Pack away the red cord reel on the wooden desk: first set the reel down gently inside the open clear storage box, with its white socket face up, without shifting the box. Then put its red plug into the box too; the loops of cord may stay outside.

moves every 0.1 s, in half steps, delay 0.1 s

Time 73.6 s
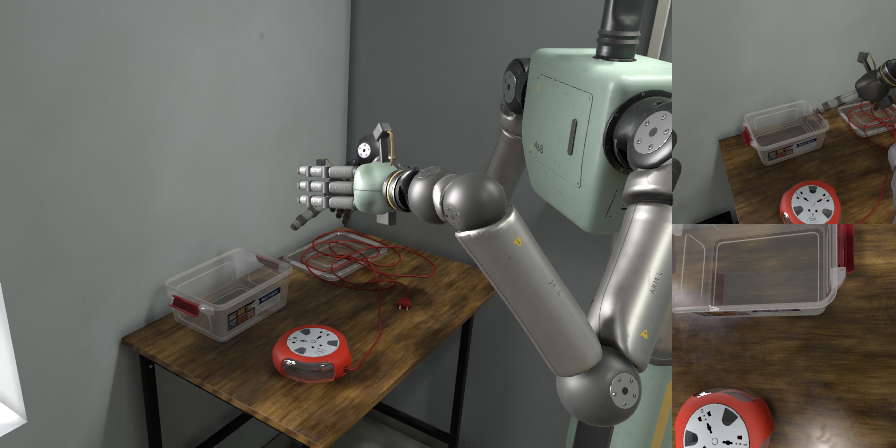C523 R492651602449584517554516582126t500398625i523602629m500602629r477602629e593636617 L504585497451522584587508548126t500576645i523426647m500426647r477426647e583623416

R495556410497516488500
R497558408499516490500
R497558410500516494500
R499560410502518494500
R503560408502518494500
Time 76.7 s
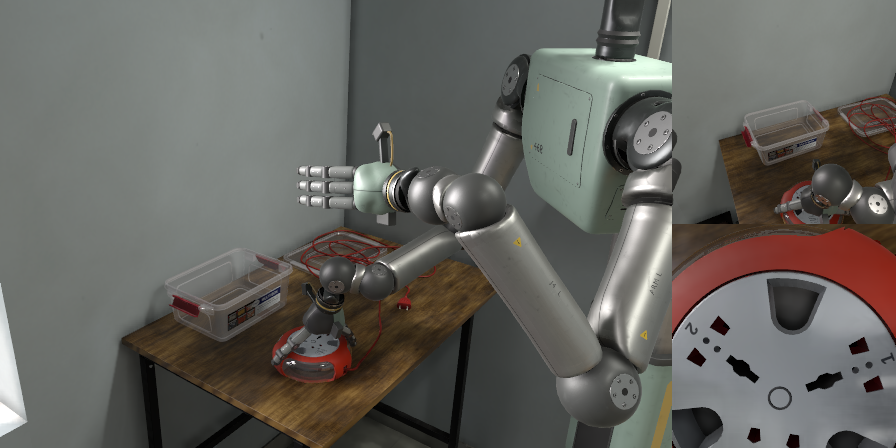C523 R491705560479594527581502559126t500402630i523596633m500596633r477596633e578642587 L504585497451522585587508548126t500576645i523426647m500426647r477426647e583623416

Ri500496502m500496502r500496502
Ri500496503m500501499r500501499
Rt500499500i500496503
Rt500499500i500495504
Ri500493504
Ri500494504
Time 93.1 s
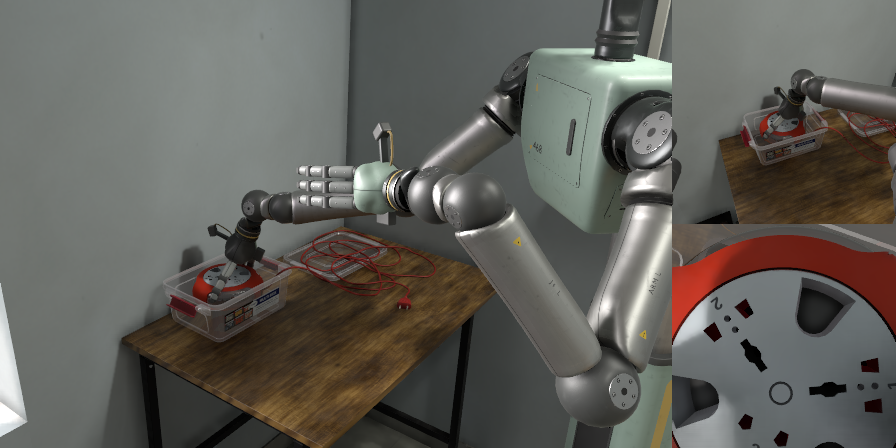C523 R437694615465593507525502597126t500409635i523590636m500591635r477590636e542620585 L504585497451522584587508548126t500576645i523426647m500426647r477426647e583623416

R502530500
R504524500498500500500
R506516500
R506510500500500500500
R504506500
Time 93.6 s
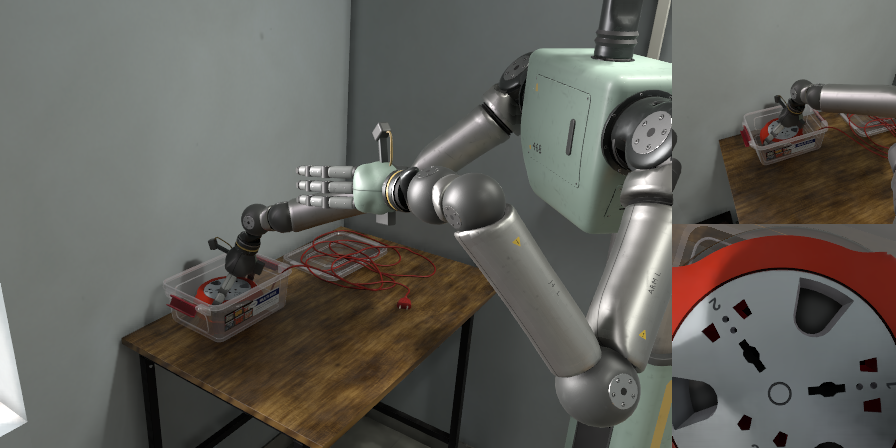C523 R437702615465593507525503597126t500409635i523590636m500590636r477589636e540617587 L504585498451522584587508548126t500576645i523426647m500426647r477426647e583623416

R502504498
R504504498
R504502500
R506500500
hold
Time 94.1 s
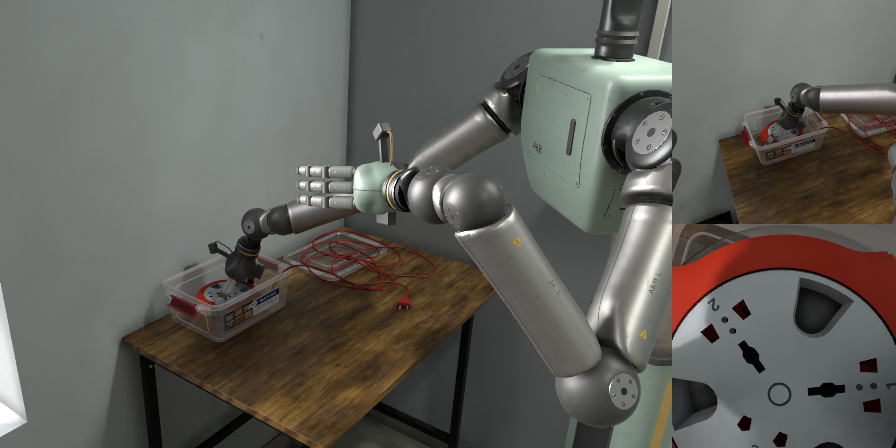C523 R437703615465593507525503597126t500409635i523589636m500590636r477589636e538615588 L504585497451522584587508548126t500576645i523426647m500426647r477426647e583623416

hold
R504496500500500500500
hold
hold
hold
R504494500t500543514m500473511
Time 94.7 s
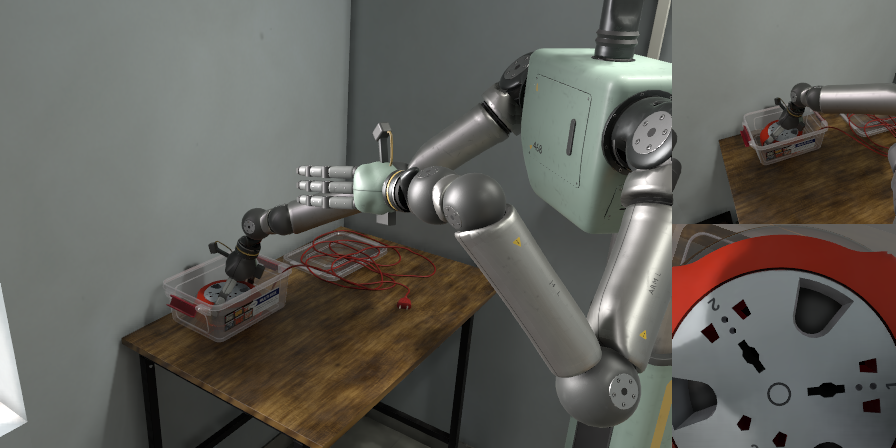C523 R437703615464593507525503597126t500409635i523589636m500590636r477589636e539616588 L504585497451522585587508548126t500576645i523426647m500426647r477426647e583623416

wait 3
Rt500540514i500478510m500474511r500480509
R504498500t500518509i500490505m500488506r500491505
Rt500499500i500501500m500501500r500500501
Rr500501500
R504496498t500501500i500501499m500501499r500501499
Rt500501500i500501499m500500499
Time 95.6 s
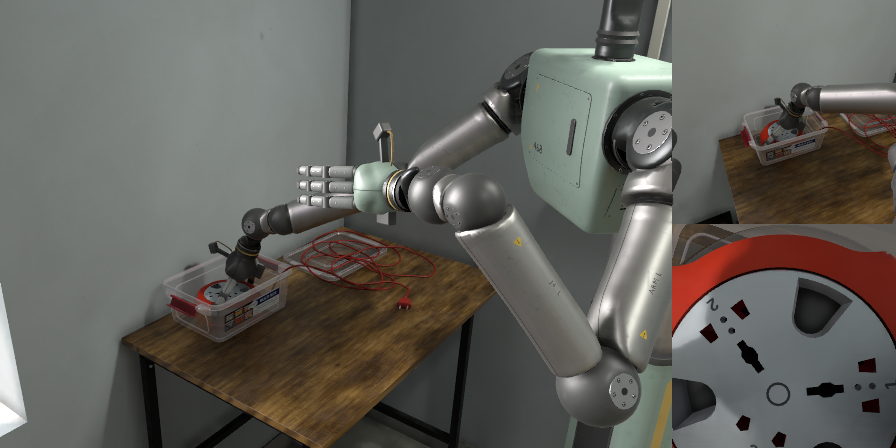C523 R437703615465593507525503597126t500406633i523591635m500592635r477591635e539615588 L504585497451522584587508548126t500576645i523426647m500426647r477426647e583623416

Rt500500499i500502499m500501499r500501499
Rt500495495i500506497m500506497r500506497
Rt500490491i500511494m500512493r500512493
Ri500508495r500510494
Rt500494495m500505497
Rt500498498r500501499
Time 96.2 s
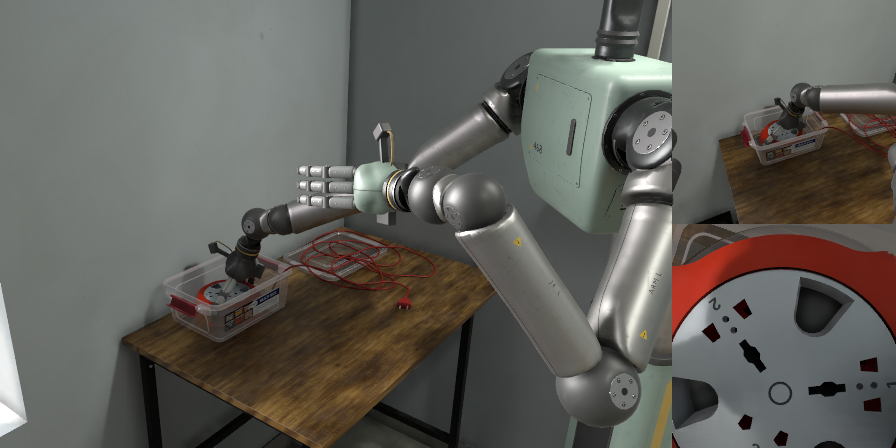C523 R437703615465593507525503597126t500397625i523602629m500604628r477603628e539616588 L504585497451522584587508548126t500576645i523426647m500426647r477426647e583623416

Ri500501499m500499501
R504484500
R504464500
R504438500
R504412500
R510402499502502502500
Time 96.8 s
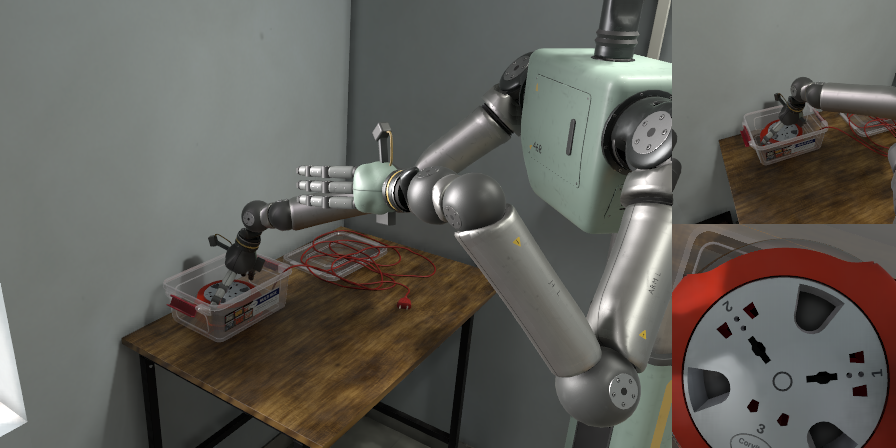C523 R437694615464593507525502597126t500398625i523602629m500603629r477602628e543621584 L504585497451522585587508548126t500576645i523426647m500426647r477426647e583623416

R520404497502502506500
R532418494505500514500
R547436489507500524500
R549454489507500524500
R538470494507500518500
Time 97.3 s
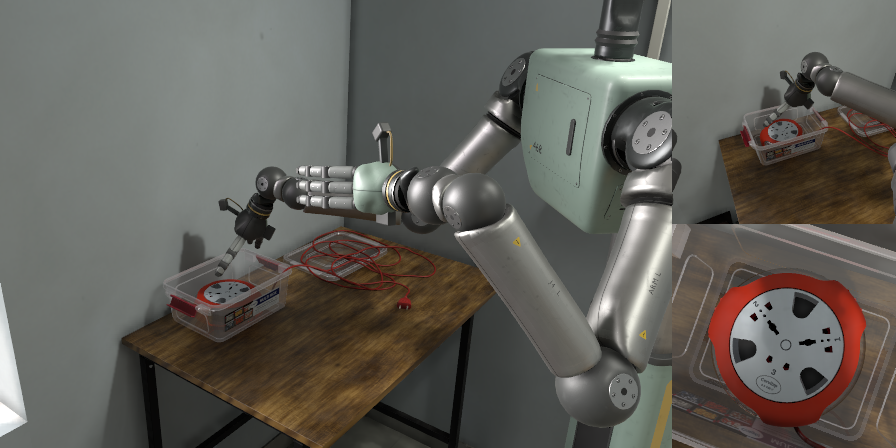C523 R445672613453587511525501597126t500398625i523602629m500603629r477602628e559634578 L504585497451522585587508548126t500576645i523426647m500426647r477426647e583623416

R522482497505500510500
hold
hold
hold
hold
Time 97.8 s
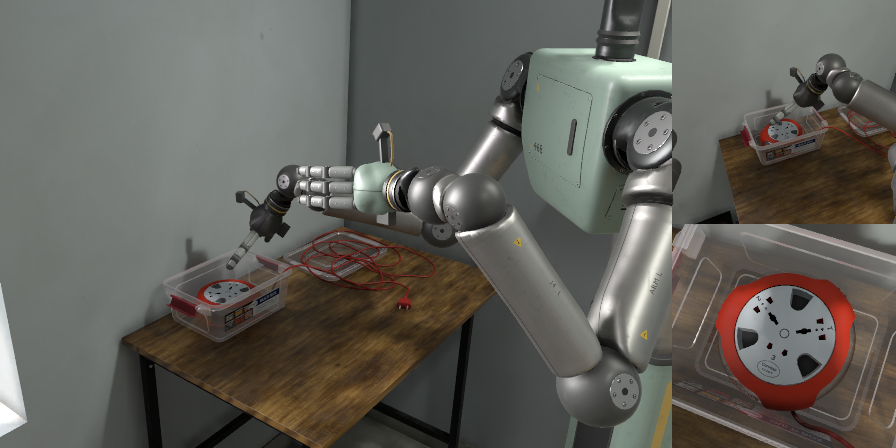C523 R448669612447584513525500597126t500398625i523602629m500603629r477602628e563636577 L504585497451522585587508548126t500576645i523426647m500426647r477426647e583623416

Rt500501502m500498502
Rt500508508m500491507
Rt500518515m500481513
Rt500524518i500500501m500475516r500499501
Rt500522515m500479512r500500501
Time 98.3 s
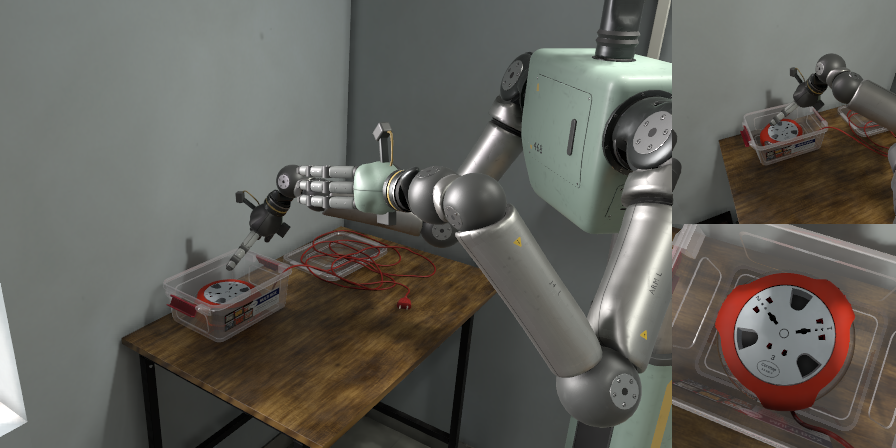C523 R448669612448584513525500597126t500409636i523603628m500587640r477602628e563636577 L504585497451522585587508548126t500576645i523426647m500426647r477426647e583623416

Rt500515509
hold
hold
R504498500500500502500
R514500497506498506500t500502501m500498501
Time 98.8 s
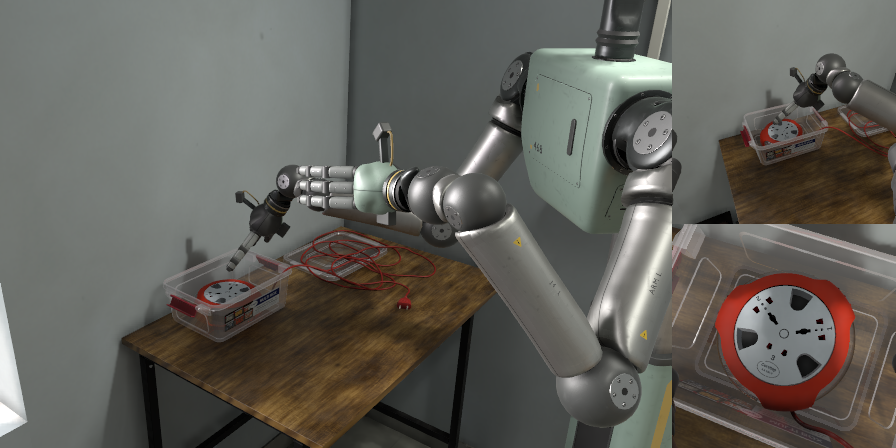C523 R448669612447584513525500597126t500424645i523602629m500575646r477603629e564636577 L504585497451522585587508548126t500576645i523426647m500426647r477426647e583623416

R530502494512496507500t500509504i500499501m500485505r500499501e544522505
R546504491519494513500t500501500i500500499m500498500r500500499e570530504
R560506491523490517500t500504499m500497499e590534499
R568506490523486519500t500505498i500501499m500499497e602530492
R572506492523484521500t500508499m500494499r500502498e609524488
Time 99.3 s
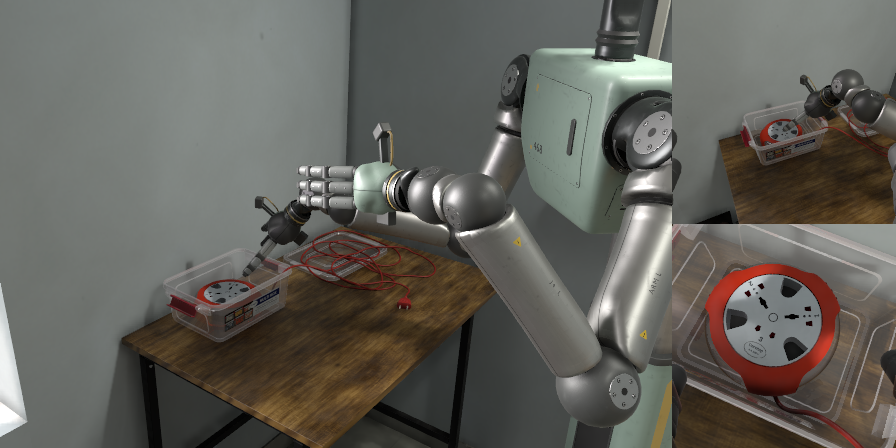C523 R460670610436573522518486597120t500430646i523599632m500568647r477599632e585644577 L504585497451522585587508548126t500576645i523426647m500426647r477426647e583623416

R572504498521482521500t500510499m500491499e611516484
R576506502519480521500t500510500m500490500e613508486
R581502507515476519500t500508500m500489500e612500496
R583500513511472517500t500506500m500489500e609494512
R585500517509470516500t500506500m500489500e600488532
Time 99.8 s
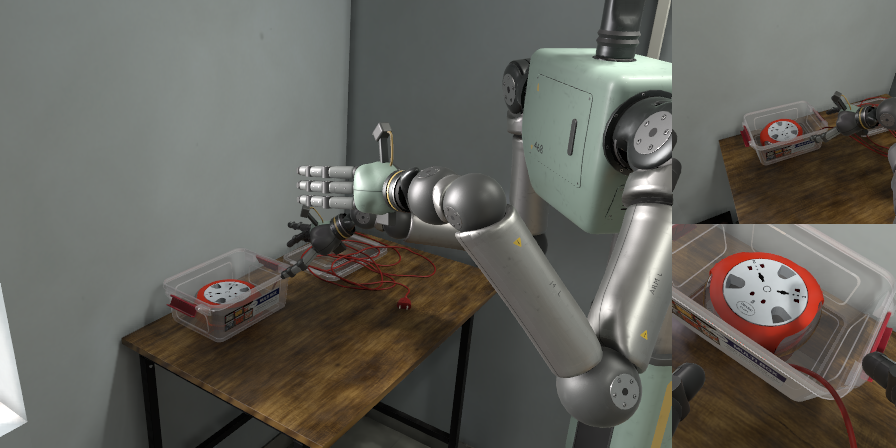C523 R481671610420557518501472596093t500442646i523601631m500553647r477599632e616645575 L504585497451522585587508548126t500576645i523426647m500426647r477426647e583623416

R583500519505468514500t500506500m500489500
R581498521503466510500t500507500m500496500
R579498524500464506500t500508500m500495500
R578500526498464502500t500509500m500496500
R574502528496464500500t500509500m500495500
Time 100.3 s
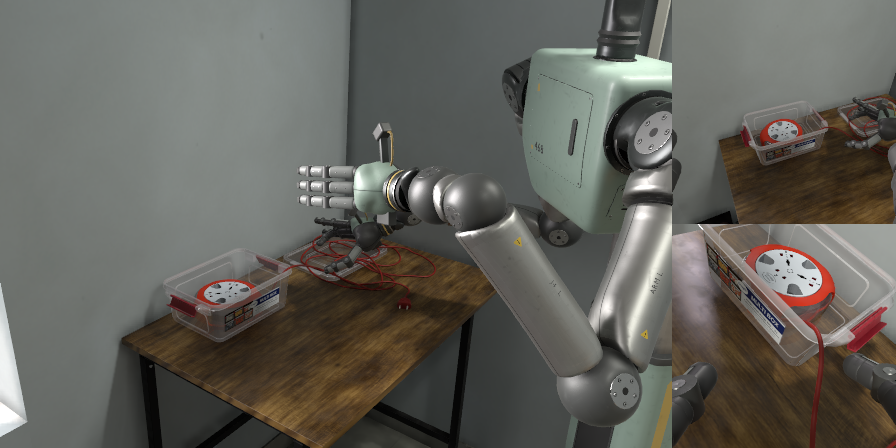C523 R503671615414550493474468591075t500451646i523601631m500543647r477599632e637638593 L504585497451522585587508548126t500576645i523426647m500426647r477426647e583623416

R572508528496464498500t500503499i500501499m500491499
R568512528496464496500t500515498i500499501m500473494r500500499
R566520528496464494500t500498500i500502498m500500499r500503497
R564528528494466494500t500500499m500506501
R564532526494468492500t500501500m500510502
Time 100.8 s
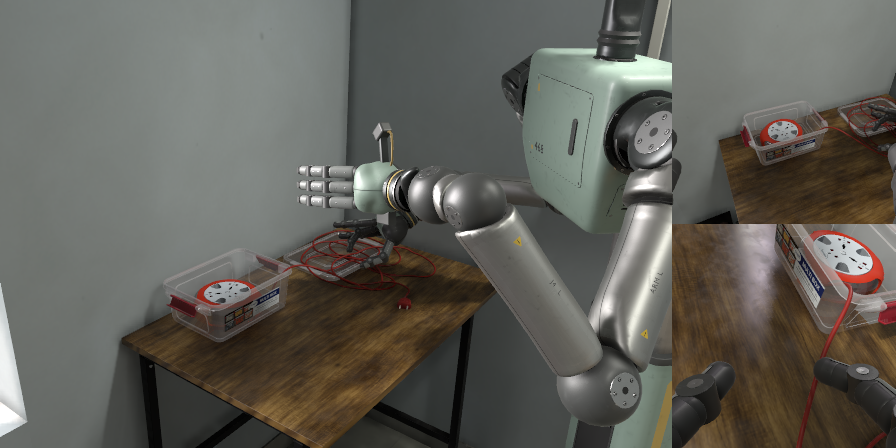C523 R522676621424553463444474578057t500458645i523600631m500533646r477597634e644627616 L504585497451522585587508548126t500576645i523426647m500426647r477426647e583623416

R563534524495466490500t500503500i500503497m500505501r500504496
R563538522495466488500t500502500m500502500
R565540524495466488500
R565540522495468488500m500502500
R565540522497468488500m500501500e460446576
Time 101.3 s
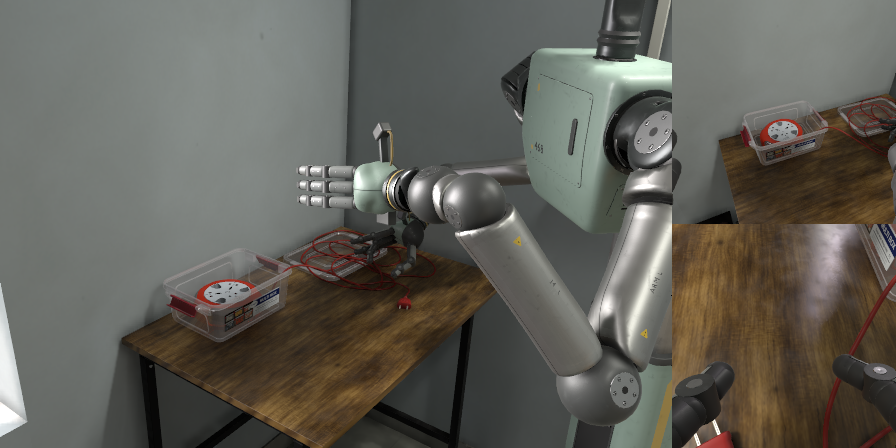C523 R540687628445557439420484558061t500460645i523601631m500538646r477597634e638617635 L504585498451522584587508548126t500576645i523426647m500426647r477426647e583623416

R565538522497470486500e454438577
R561532521499472486500r500504497e452442567
R547524515499480490500e460462544
R533514510502486494500e473480524
R518506503502492496500r500504496
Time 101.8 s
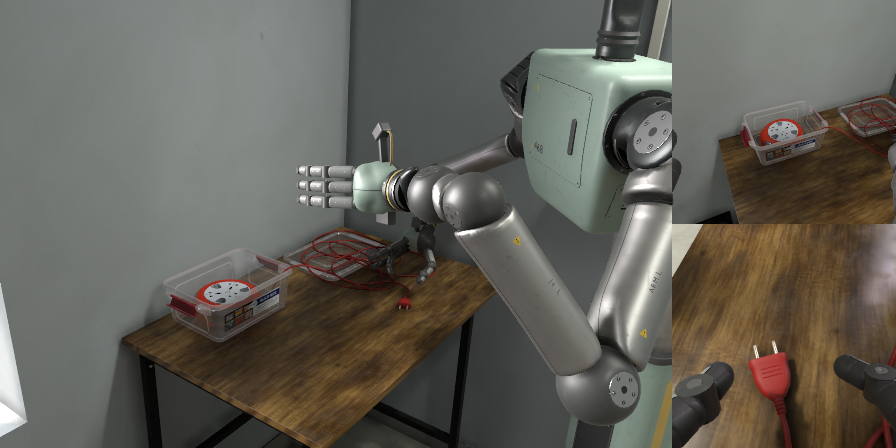C523 R554695633465561429408493539061t500459645i523601631m500538646r477599632e628604649 L504585498451522584587508548126t500576645i523426647m500426647r477426647e583623416

hold
Rr500504497
hold
hold
hold
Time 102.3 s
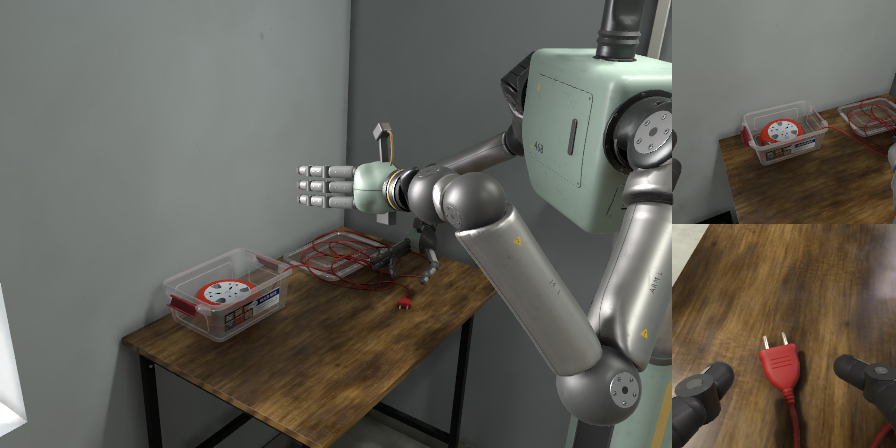C523 R554695633466561429408494538061t500459645i523601631m500538646r477602629e627604650 L504585498451522584587508548126t500576645i523426647m500426647r477426647e583623416

R502498496
R502500494
R502500496
hold
hold
R495514486500498500500t500501500i500502498m500499500
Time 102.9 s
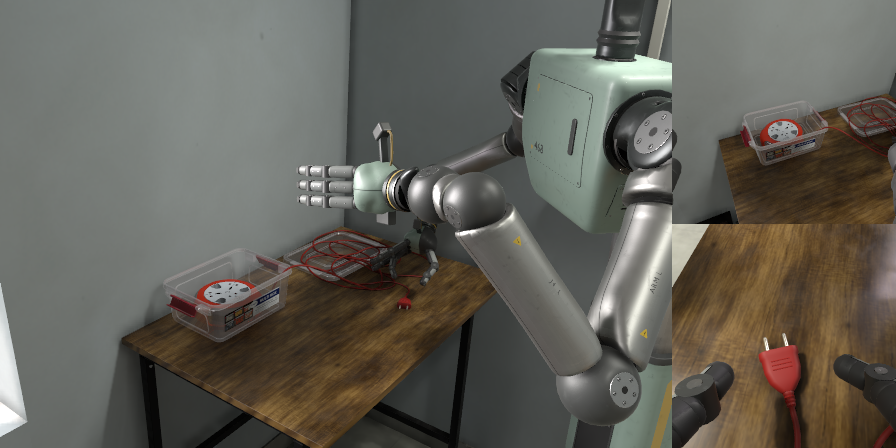C523 R554695633466561429408494538061t500459645i523601631m500538646r477603629e627604650 L504585498451522584587508548126t500576645i523426647m500426647r477426647e583623416

R491530474500496500500t500506499i500501499m500492499r500498502
R490538472t500501500i500502498m500499500r500499500
R493538474500498500500t500504500m500497500
R495534480t500505500i500502498m500493500r500499501
R497528488t500511499i500499501m500484497r500497503
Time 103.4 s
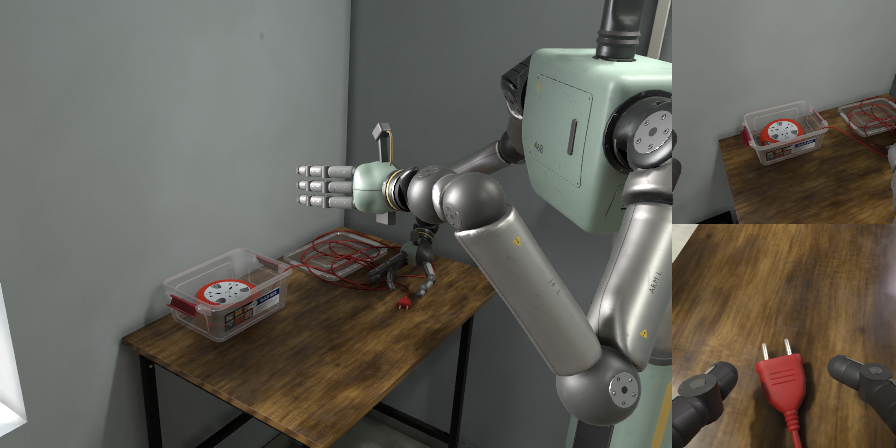C523 R552704627468561427407494536055t500462645i523600632m500535646r477601630e621610647 L504585498451522584587508548126t500576645i523426647m500426647r477426647e583623416

R500522494t500502500i500503497m500499500r500501500
R502516496m500504501
Rr500502498
Ri500504496
Rt500501500i500504497m500498500
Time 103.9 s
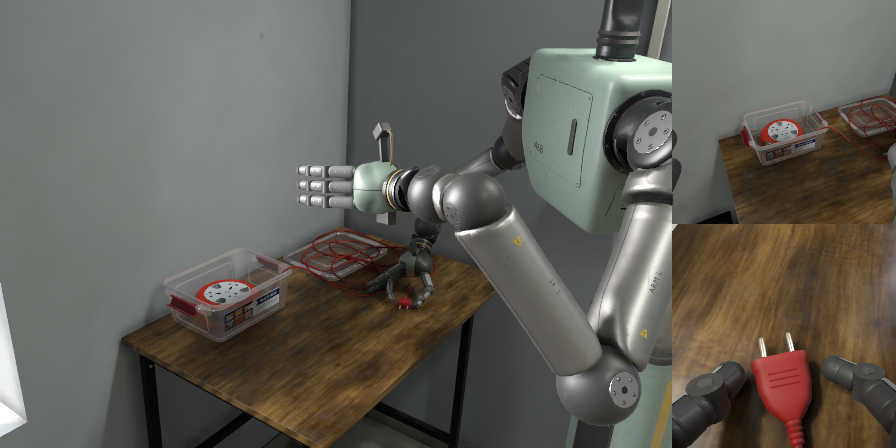C523 R552709626468561428407494536048t500466644i523599632m500532647r477603629e619612646 L504585498451522584587508548126t500576645i523426647m500426647r477426647e583623416

Rt500505500m500494500
Rt500509500m500490500r500501499
Rt500511500m500489500
Rt500511500m500489500
Rt500503500m500499500
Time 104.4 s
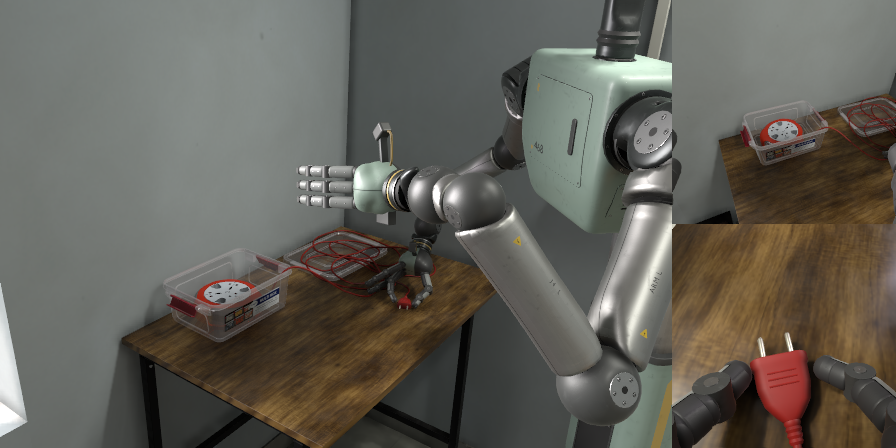C523 R552709626468561428407494536033t500473645i523602629m500524647r477601631e619612646 L504585498451522584587508548126t500576645i523426647m500426647r477426647e583623416

Rt500508498i500498502m500486496r500500499
Rt500516494i500495504m500473489r500497502
Rt500523491i500494505m500465483r500494505
R502500498i500494505m500466484r500492506
Ri500494505r500492506
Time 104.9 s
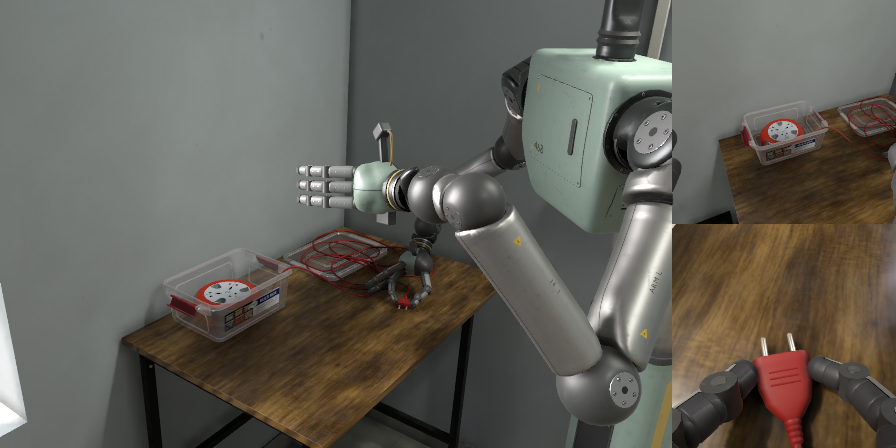C523 R551709626468561428407494536029t500475645i523598633m500522646r477598633e619612646 L504585498451522584587508548126t500576645i523426647m500426647r477426647e583623416

Rt500522492i500494505m500467485
Ri500493505r500494505
R504498496
R494478494498506496500
R481454491500516494500i500497502r500494504
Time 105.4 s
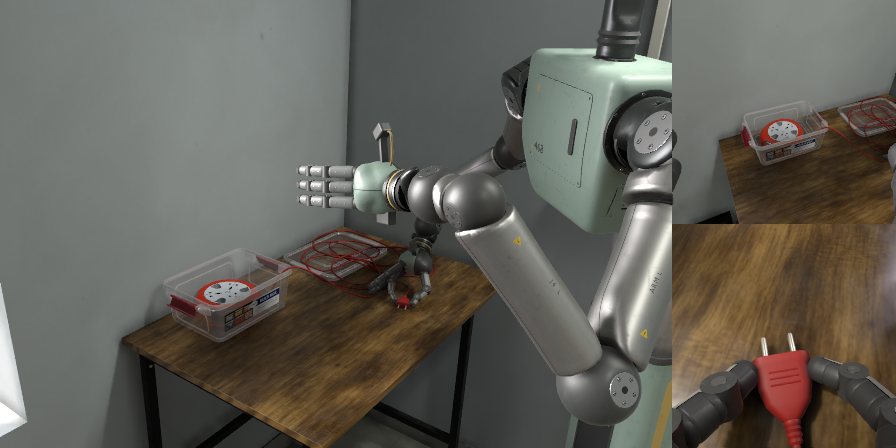C523 R551708626467561428407493537029t500475645i523589640m500522646r477594637e621612646 L504585498451522584587508548126t500576645i523426647m500426647r477426647e583623416

R467428490500524494500
R457410490502530496500
R447406491502534496500r500497502
R439408489502536494500
R433418486502536494500
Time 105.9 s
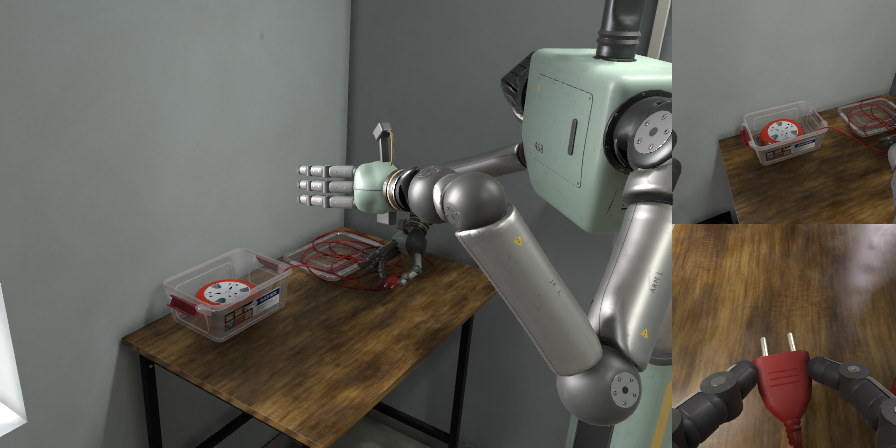C523 R539687624453564440420497560029t500475645i523587641m500522646r477588641e638612640 L504585498451522585587508548126t500576645i523426647m500426647r477426647e583623416

R429426484502536494500
R421434482502536496500
R417444481502536496500
R411456477502536494500
R405464477502536494500
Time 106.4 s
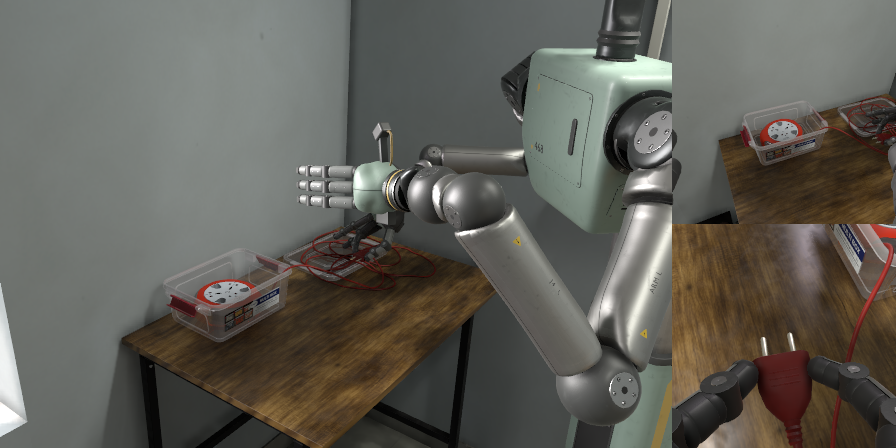C523 R517670619439569460445499583029t500475645i523587641m500522646r477586642e633619635 L504585498451522585587508548126t500576645i523426647m500426647r477426647e583623416

R400474476504536496500
R396482476504534496500
R396492474502532494500
R396498474502534494500
R396500474504534496500
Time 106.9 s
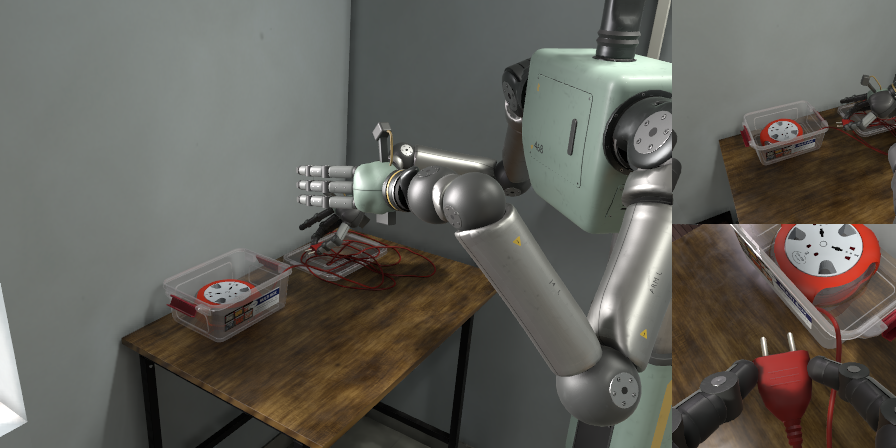C523 R489665614434573483475499597029t500475645i523587641m500522646r477586642e608628632 L504585498451522584587508548126t500576645i523426647m500426647r477426647e583623416

R396500474504532496500
R398506476504532494500e393514458
R401514480504532494500e400504462
R415524485502522496500e418498469
R429532492502512500500e435492480
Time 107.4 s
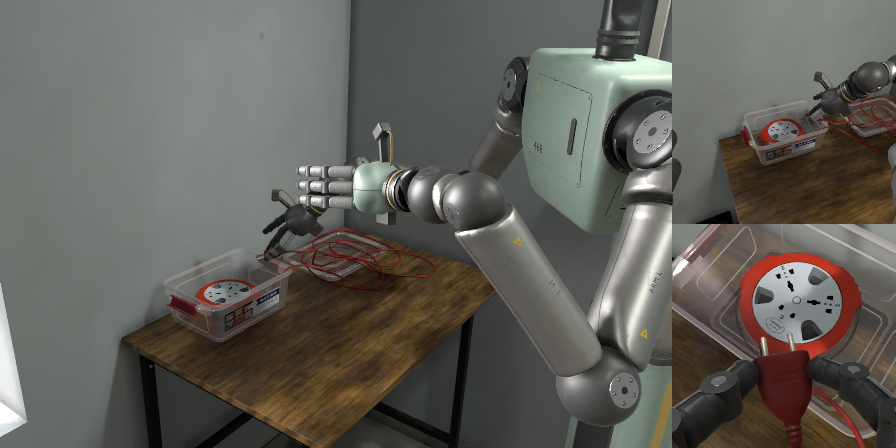C523 R460668609436576505505497600029t500475645i523587641m500522646r477586642e581631621 L504585497451522584587508548126t500576645i523426647m500426647r477426647e583623416

R442542499502506500500e449490487
R448550501e453488487
R452554503
R456556504
R460554504500498502500
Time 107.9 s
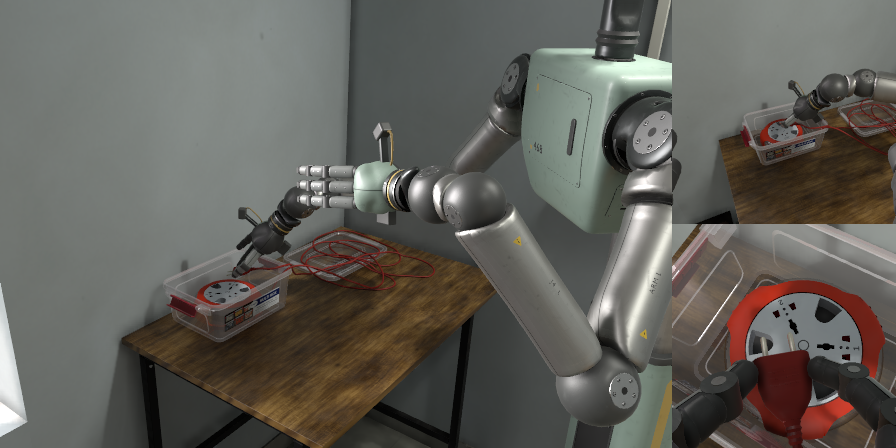C523 R443680609437577509509497599029t500475645i523587641m500522646r477586642e567628617 L504585498451522584587508548126t500576645i523426647m500426647r477426647e583623416

R466546504
R478532501
R486520501
R490514501
R492512500
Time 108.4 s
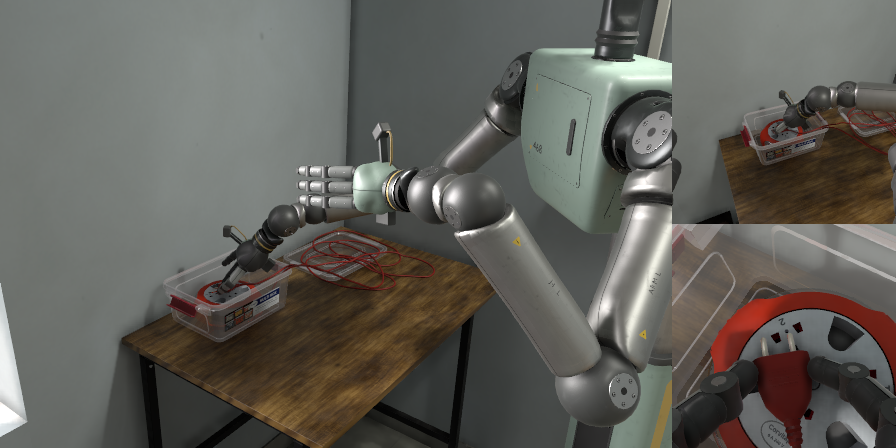C523 R435690610436577508509497600029t500475645i523587641m500522646r477586642e560626612 L504585497451522584587508548126t500576645i523426647m500426647r477426647e583623416

R496506500
hold
hold
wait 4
R504498502
hold
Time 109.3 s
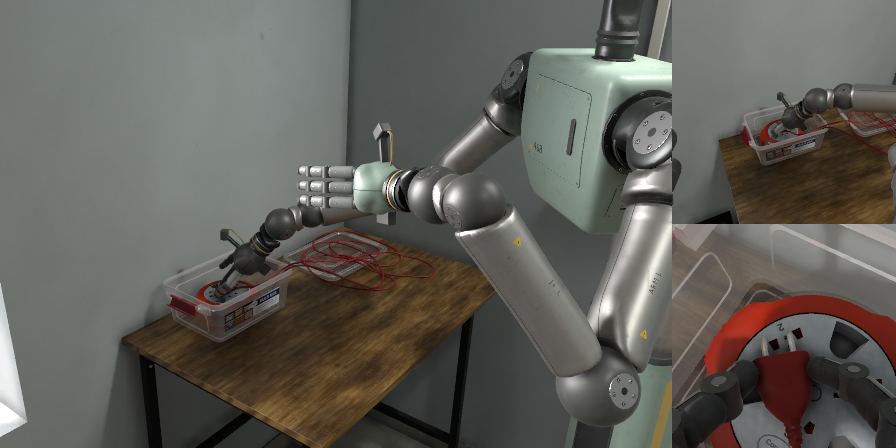C523 R435692611436577508509497600029t500475645i523587641m500522646r477586642e559626612 L504585497451522584587508548126t500576645i523426647m500426647r477426647e583623416

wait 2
Rt500511496m500482494
Rt500499500m500499500
Rm500501500
hold
Rt500500499
Rt500499500m500500499
Rt500495500i500501499m500504500r500501499
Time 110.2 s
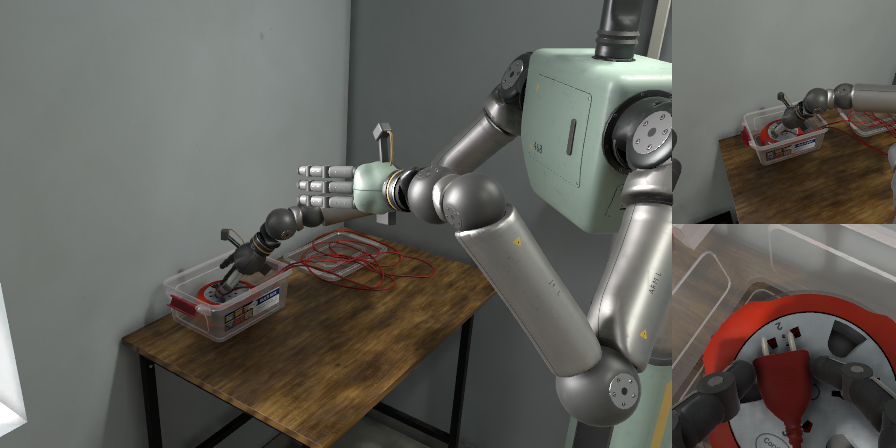C523 R435692611436577508509497600034t500473645i523587641m500525647r477586642e560626612 L504585497451522584587508548126t500576645i523426647m500426647r477426647e583623416

Rt500492500i500508494m500508500r500509494
Rt500493500i500509494r500512491
Rt500497500i500511492m500504500r500513490
Ri500509492r500508493
Ri500507494r500508493
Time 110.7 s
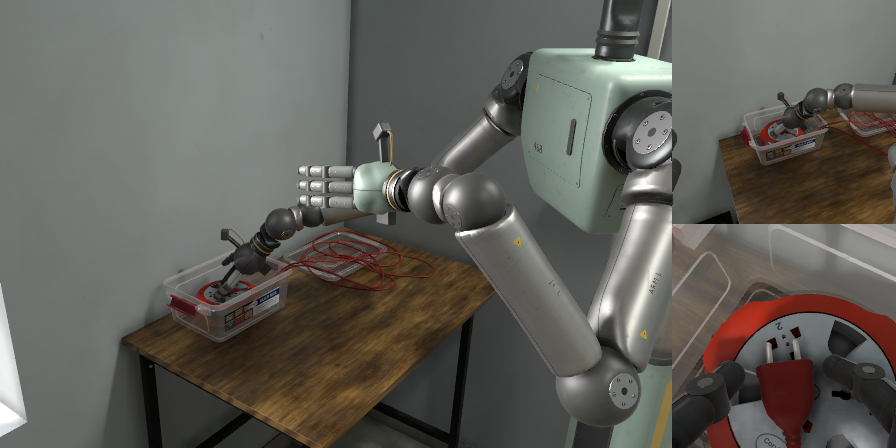C523 R435692611436576508509497600047t500467645i523597634m500531647r477595635e560626612 L504585497451522584587508548126t500576645i523426647m500426647r477426647e583623416

R508490498t500497500m500504500r500506495
R520476497t500493500m500507500r500506495
R532462498t500497500i500501499m500503500
R538454498t500495500m500505500r500503497e534506526
R548444495t500498500m500502500e540506528
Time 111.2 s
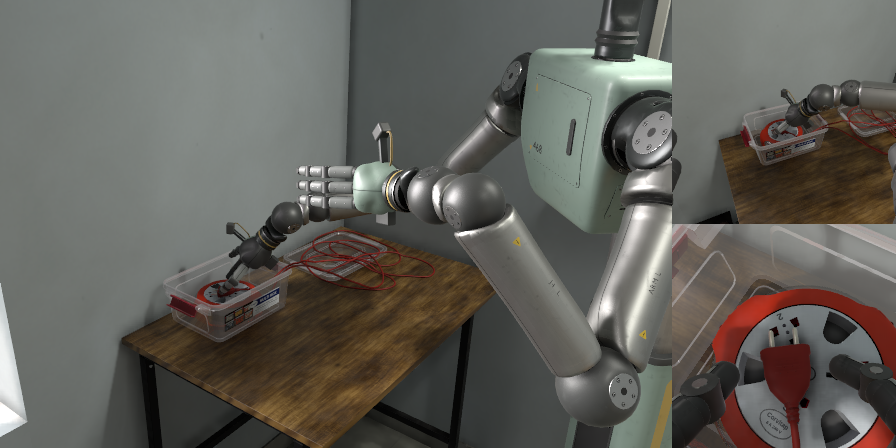C523 R440685610436576508509497600055t500463645i523602630m500536647r477602630e566628616 L504585497451522585587508548126t500576645i523426647m500426647r477426647e583623416

R560432493t500495500m500505500e550510525
R572426492498502504500t500497500m500502500r500503497e564514526
R580428491499502514500t500494500m500505500
R584436489499504522500t500497500m500502500
R583444487499504526500t500495500m500505500
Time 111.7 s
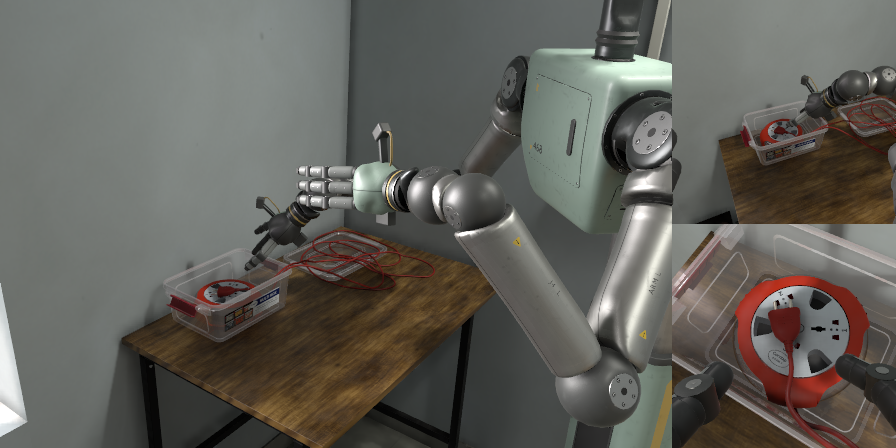C523 R459667607429570509511498599066t500457645i523602629m500541647r477600632e587631625 L504585497451522585587508548126t500576645i523426647m500426647r477426647e583623416

R572454490499504526500t500498500m500502500e589484545
R552468493499504520500t500495500m500505500e562482535
R532482494499502512500t500492500m500507500
Rt500489500m500510500
Rt500488500m500512500
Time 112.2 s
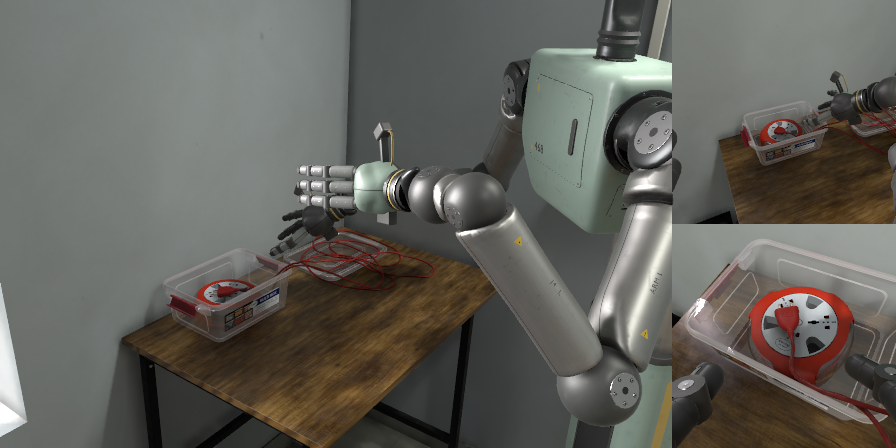C523 R471659605420559510513500599081t500450645i523602629m500548647r477600631e602628632 L504585497451522585587508548126t500576645i523426647m500426647r477426647e583623416

Rt500488500m500512500
Rt500487500m500512500
Rt500487500m500512500
Rt500487500m500512500
Rt500490500m500511499
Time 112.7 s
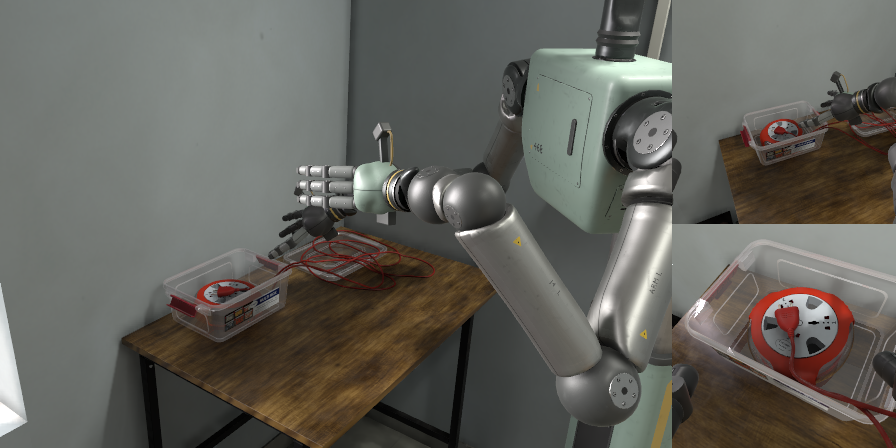C523 R471659605420559510513500599117t500433645i523602629m500567647r477600631e602628632 L504585498451522584587508548126t500576645i523426647m500426647r477426647e583623416

R502498500t500492500
Rm500503500
hold
hold
hold
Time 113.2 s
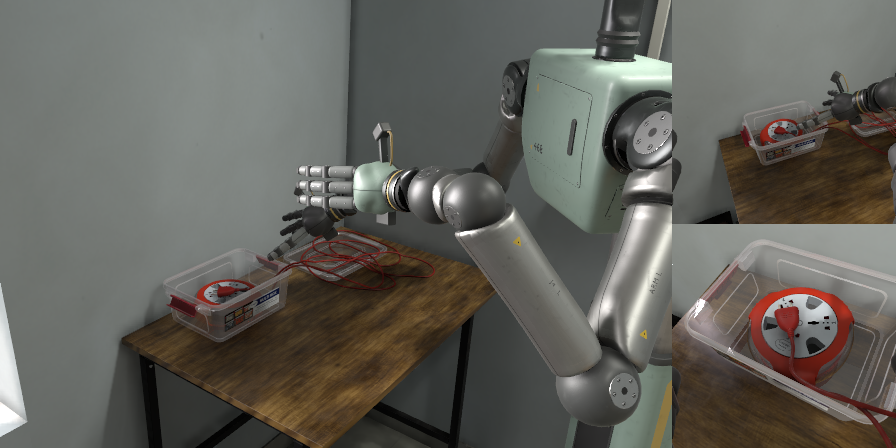C523 R471659605420559510513500599126t500425645i523602629m500574647r477600631e602628632 L504585497451522584587508548126t500576645i523426647m500426647r477426647e583623416

hold
hold
hold
hold
hold
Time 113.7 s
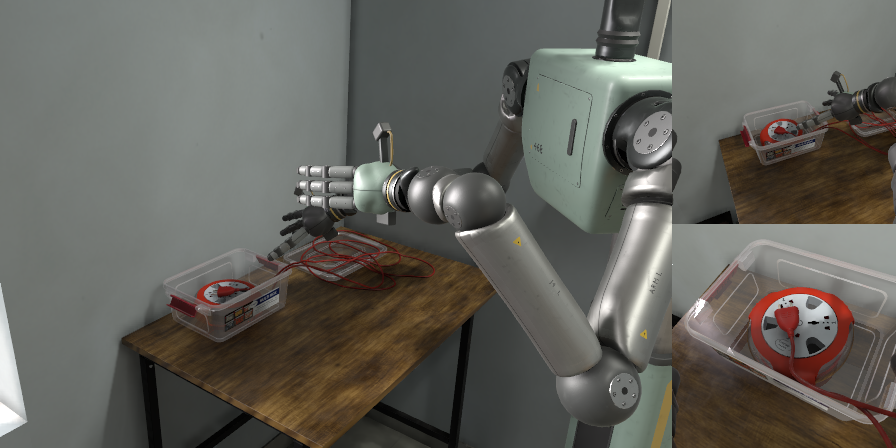C523 R471659605420559510513500599126t500424645i523602629m500574647r477600631e602628632 L504585497451522584587508548126t500576645i523426647m500426647r477426647e583623416

done
